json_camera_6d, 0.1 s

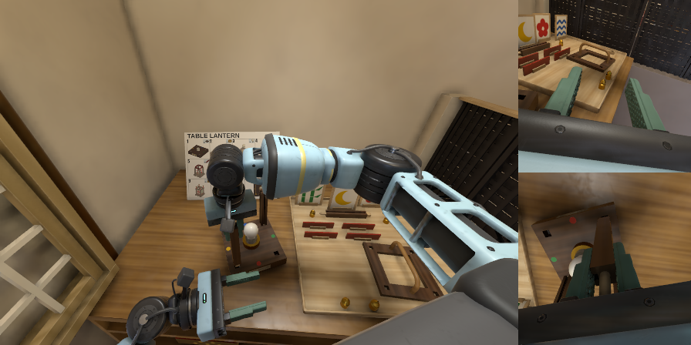R -65 158 499, 0 82 57, -95 17 -25, 22. L -4 255 416, 97 -13 19, 23 56 -80, 52. Base. Camera 1454, 0 -82 -57
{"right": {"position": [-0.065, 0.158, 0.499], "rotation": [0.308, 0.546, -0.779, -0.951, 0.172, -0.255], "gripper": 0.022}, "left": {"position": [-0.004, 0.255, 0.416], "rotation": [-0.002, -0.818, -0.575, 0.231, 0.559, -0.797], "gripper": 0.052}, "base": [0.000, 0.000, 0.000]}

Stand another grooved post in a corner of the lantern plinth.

{"right": {"position": [-0.065, 0.163, 0.501], "rotation": [0.308, 0.546, -0.779, -0.951, 0.172, -0.255], "gripper": 0.000}, "left": {"position": [-0.004, 0.255, 0.416], "rotation": [-0.002, -0.819, -0.574, 0.230, 0.559, -0.797], "gripper": 0.052}, "base": [0.000, 0.000, 0.000]}
